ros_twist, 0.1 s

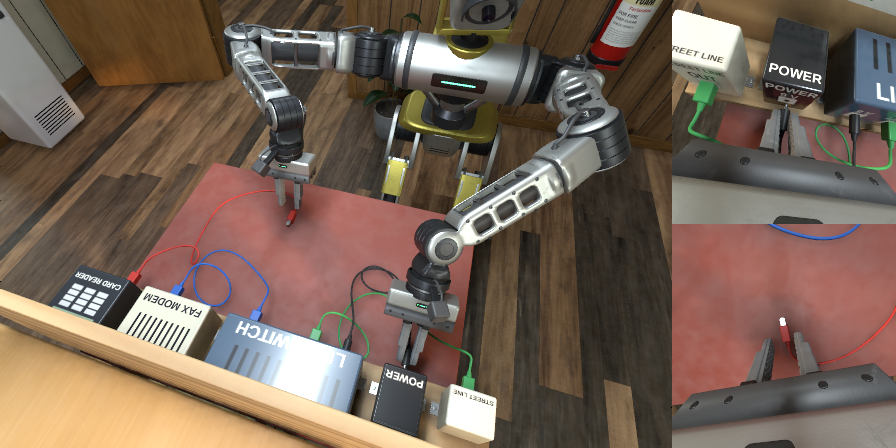R 420 -299 63, 25 1 -97, 3 -100 0, 29. L 671 26 59, 65 1 -76, 1 -100 0, 12. Base. Camera 867 -15 702, -53 -21 -82, -32 95 -4

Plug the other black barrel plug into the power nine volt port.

right_twist: {linear: {x: 0.000, y: 0.000, z: 0.000}, angular: {x: 0.00, y: 0.00, z: 0.00}}
right_gripper: {position: 0.029}
left_twist: {linear: {x: 0.031, y: 0.006, z: 0.000}, angular: {x: 0.00, y: 0.00, z: 0.00}}
left_gripper: {position: 0.000}
cmd_vel: {linear: {x: 0.000, y: 0.000}, angular: {z: 0.00}}
